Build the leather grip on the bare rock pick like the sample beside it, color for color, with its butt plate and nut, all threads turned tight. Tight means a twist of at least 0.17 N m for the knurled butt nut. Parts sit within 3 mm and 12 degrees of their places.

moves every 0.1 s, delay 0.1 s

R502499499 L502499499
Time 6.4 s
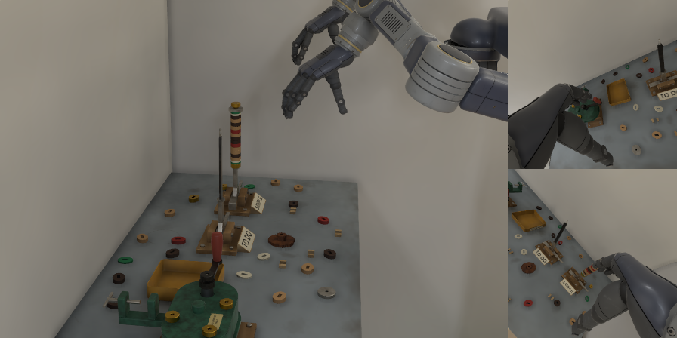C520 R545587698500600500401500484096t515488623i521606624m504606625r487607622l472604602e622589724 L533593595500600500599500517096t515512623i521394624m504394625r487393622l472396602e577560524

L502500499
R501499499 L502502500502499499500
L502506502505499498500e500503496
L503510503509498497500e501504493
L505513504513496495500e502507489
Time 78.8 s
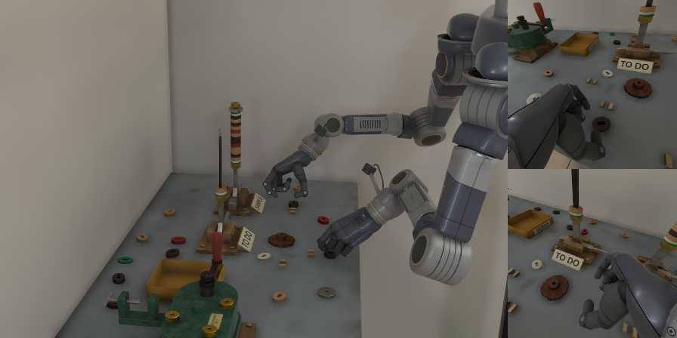C520 R523676673498587450400501504025t516519607i516574607m506544574r490541566l479539559e625639721 L551688628474587543585500553025t516481606i516425607m506457574r490460566l479461560e590650543

L499505503
L498509505
L497511506500499500500
L498512506
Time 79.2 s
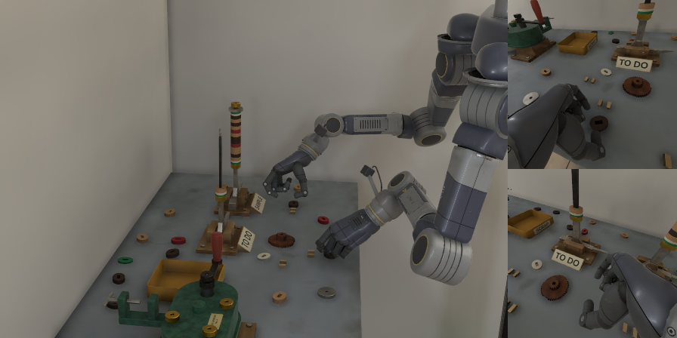C520 R523676673498587450400501504025t516519607i516574607m506544574r490541566l479539559e625639721 L550691630474587542585500553025t516481606i516425607m506457574r490460566l479461560e591652545

L498510504
L498507502500500500500
L499504502
hold
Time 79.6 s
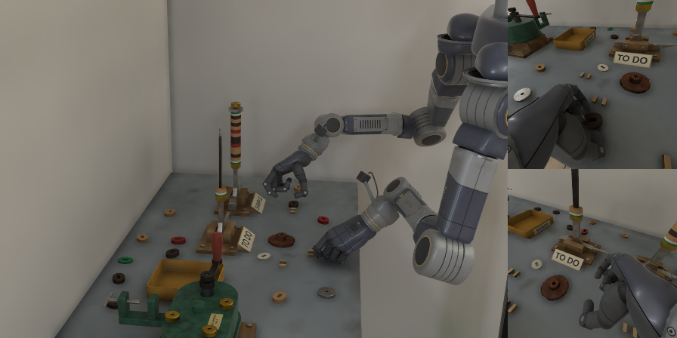C520 R523676673498587450400501504025t516519607i516574607m506544574r490541566l479539559e625639721 L549695632474587542585500553025t516481606i516425607m506457574r490460566l479461560e593653547

hold
Lt501496500i501504500
Li501505500
Li500505500
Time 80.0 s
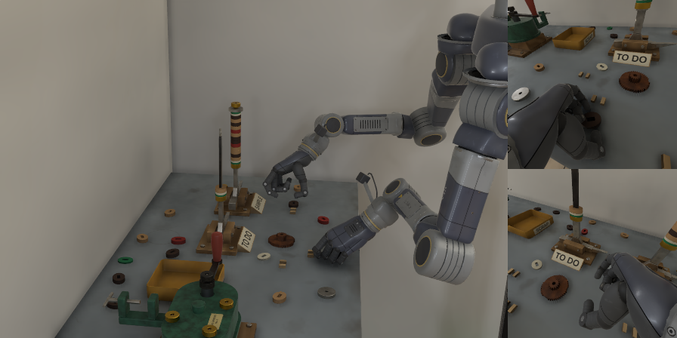C520 R523676673498587450400501504025t516519607i516574607m506544574r490541566l479539559e625639721 L549695632474587542585500553021t517478606i517429607m506457574r490460566l479461560e593653547

Lt500498500i500505500
Li500505500
Lt500497500i500505500
Lt501497500i501505500
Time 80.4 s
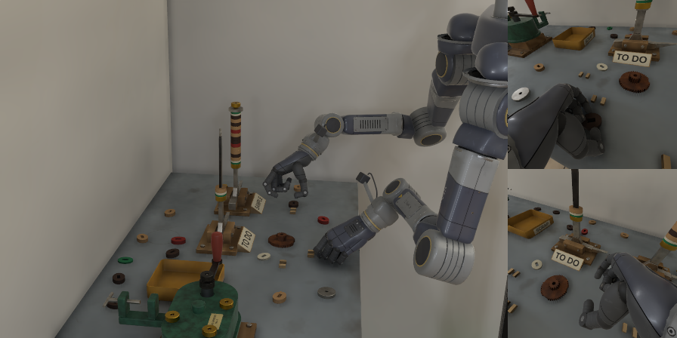C520 R523676673498587450400501504025t516519607i516574607m506544574r490541566l479539559e625639721 L548695632474587542585500553016t517476606i517434608m506457574r490460566l479461560e593653547

Lt500499500i500501500
Lt500499499i500502499m500500499r500500499
Lt500496498i501504498m500500497r500500497l500500498
Lt500495498i501506497l501500497
Lm500500497r500500497
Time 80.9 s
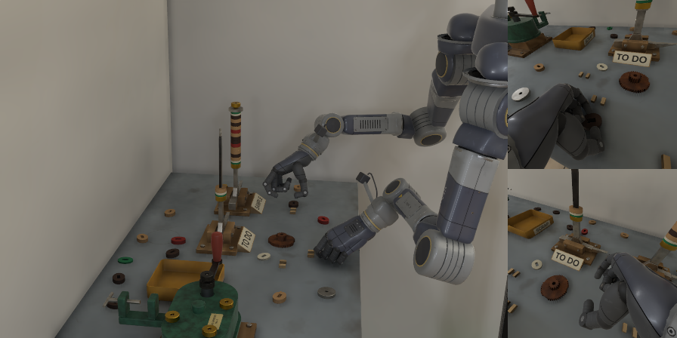C520 R523676673498587450400501504025t516519607i516574607m506544574r490541566l479539559e625639721 L548695632474587542585500553014t517474606i518435608m506457572r490460564l479461558e593653547

Lt500494498i501508497m500500497r500500497l501499497
Lm500500497r500500497
Lm500500497r500500497l500500498
Lm500500497r500500497l500500498
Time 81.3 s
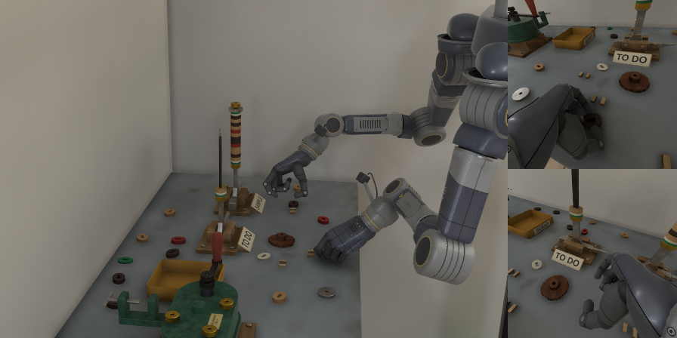C520 R523676673498587450400501504025t516519607i516574607m506544574r490541566l479539559e625639721 L549695632474587542585500553013t517474607i517435608m506456568r490460560l479460555e593653547

L501497499
L501494499m500500497r500499498l500499498
L500488499
L499482499
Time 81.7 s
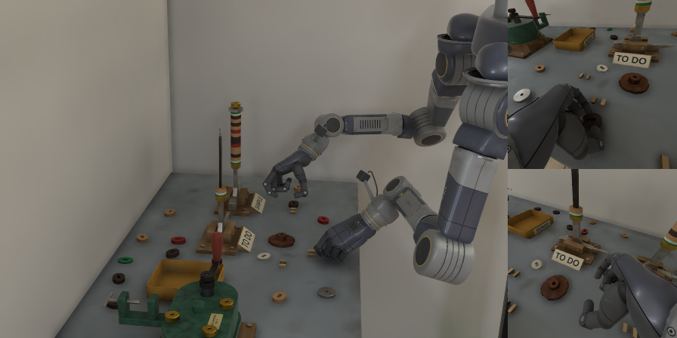C520 R523676673498587450400501504025t516519607i516574607m506544574r490541566l479539559e625639721 L548693632474587542585500553013t517474607i517435608m506456565r491459558l479460552e593653547

L495476501500501500500m500499498r499499499l500499499
L489471502500503500500
L481467503500505500500e491498503
L473464503500506500500r500499499e483495504
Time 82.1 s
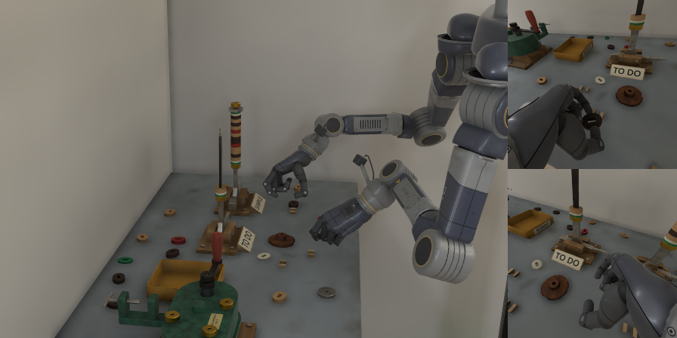C520 R524676673498587450400501504025t516519607i516574607m506544574r490541566l479539559e625639721 L543680633476587543587500550014t517474607i517435608m506455563r490458557l478459552e591653549

L467463504500507500500e475491504
L465462504500508501500e468487502
L464461505501509501500e464482501
L464461505501509500500e463479501
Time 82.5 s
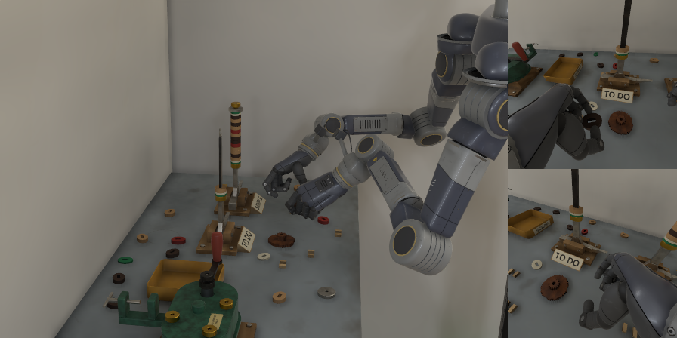C520 R523676673498587450400501504025t516519607i516574607m506544574r490541566l479539559e625639721 L528664635481587546592500539014t517474607i517435608m506455563r490458556l478459551e578647550

L465461505500508500500e464476502
L465461505500508501500e466474502
L464461504501508501500e469473502
L464461504501508500500e471472502
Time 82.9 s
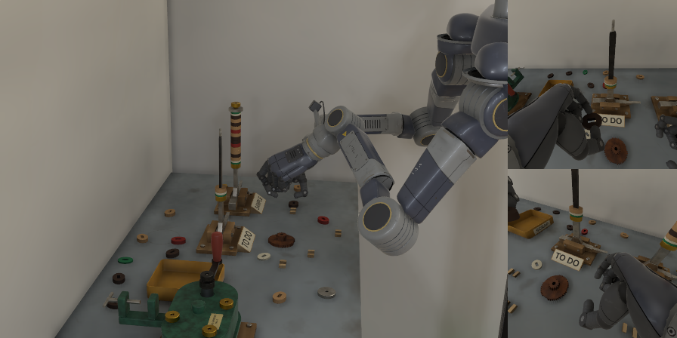C520 R523676673498587450400501504025t516519607i516574607m506544574r490541566l479539559e625639721 L514649638486587547596500528014t517474607i517435608m506455563r490458556l478459551e566639551

L465461505500508500500e473470504
L465461505500508501500e475469505
L465461505501508501500e478469506
L465462504501508500500
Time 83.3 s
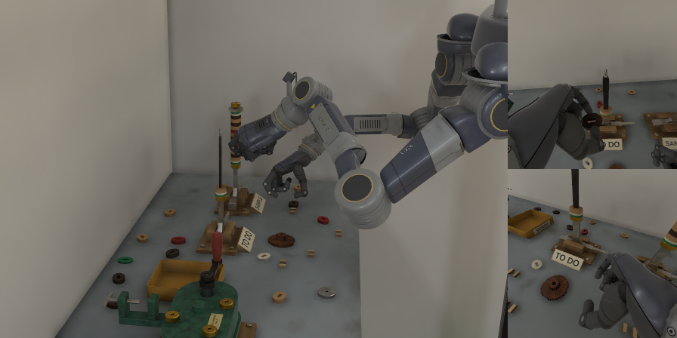C520 R523676673498587450400501504025t516519607i516574607m506544574r490541566l479539559e626639721 L496630641493587549599500514014t517474607i517435608m506455563r490458556l478459551e552622554

L469466504500507500500
L475471503500506501500
L483479502501504501500
L490487500501502500500
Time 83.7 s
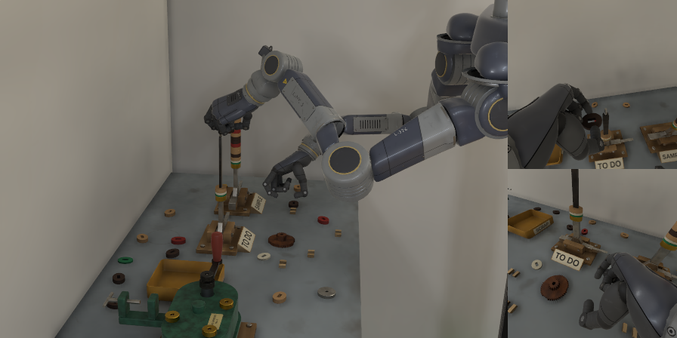C520 R523676673498587450400501504025t516519607i516574607m506544574r490541566l479539559e626639721 L485618643497587550600500505014t517474607i517435608m506455563r490458556l478459551e546613557

L496494500
L500498499500500501500
hold
hold
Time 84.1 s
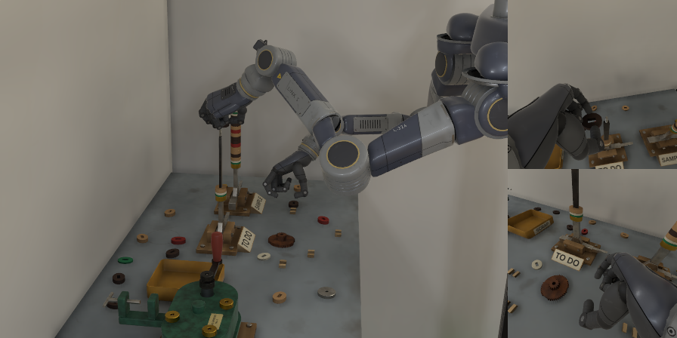C520 R523676673498587450400501504025t516519607i516574607m506544574r490541566l479539559e626639721 L483616643498587550600500504014t517474607i517435608m506455563r490458556l478459551e545610558

L501500499
hold
L501500501
L500500503
L498500507t499495497r500499499
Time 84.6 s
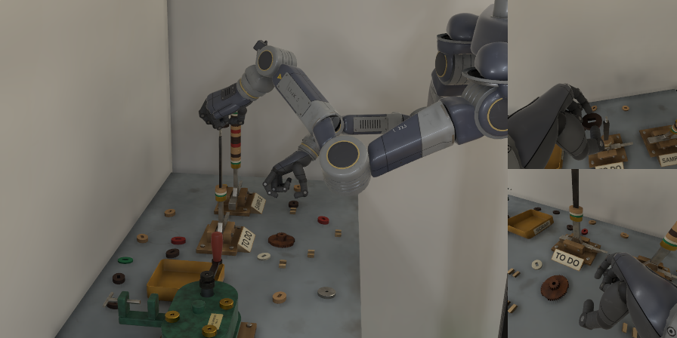C520 R523676673498587450400501504025t516519607i516574607m506544574r490541566l479539559e626639721 L483616644498587550600500504014t517474607i517435608m506455563r490458556l478459551e545611559

L497499513
L497501515500499500500
L498504513
L499507508e499498505
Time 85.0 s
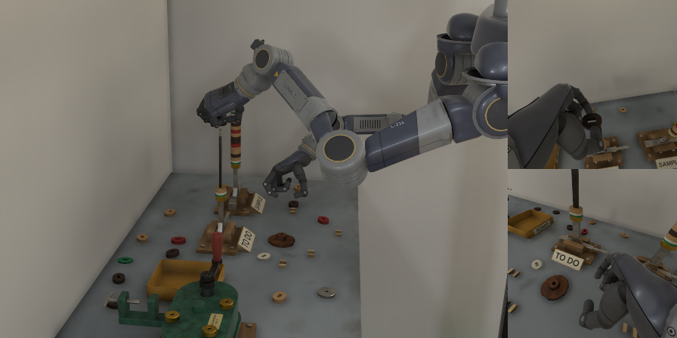C520 R523676673498587450400501504025t516519607i516574607m506544574r490541566l479539559e626639721 L482617649498587550600500505014t517473607i517435608m506455563r490457556l478459551e544609563

L500509503
L501511499
L501513499
L501513499
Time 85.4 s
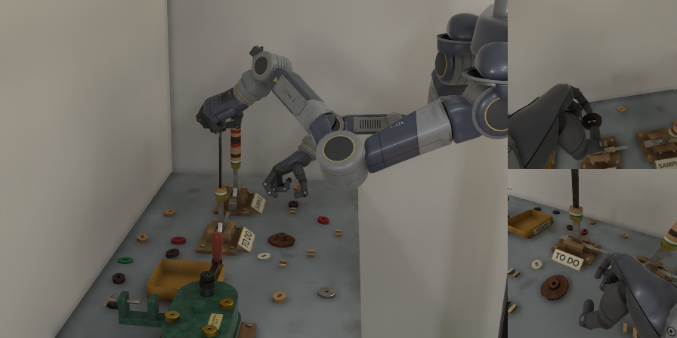C520 R523676673498587450400501504025t516519607i516574607m506544574r490541566l479539559e626639721 L481622651497587550600500505014t517473607i517435608m506455563r490457556l478459551e545611564

L501515499
L501520499
L501526499
L501532499
